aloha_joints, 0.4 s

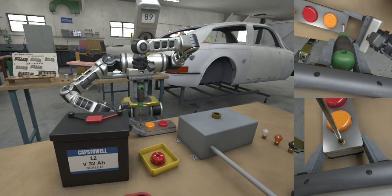R joints 41 50 -56 99 -68 59 -69, 416 -92 27, -5 84 -54, 100 6 0, 71. L joints 116 -4 -101 74 -63 86 81, 413 -90 204, 1 2 -100, 11 -99 -1, 34. Torso joints 476. Base. Camera 1065 -221 426, -91 23 -34, 23 97 2
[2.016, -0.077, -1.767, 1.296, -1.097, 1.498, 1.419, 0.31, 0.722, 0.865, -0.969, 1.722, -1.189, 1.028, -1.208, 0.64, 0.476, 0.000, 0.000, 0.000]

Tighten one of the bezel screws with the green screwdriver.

[1.934, -0.042, -1.667, 1.329, -1.209, 1.550, 0.529, 0.01, 0.722, 0.865, -0.969, 1.723, -1.189, 1.028, -1.208, 0.54, 0.476, 0.000, 0.000, 0.000]
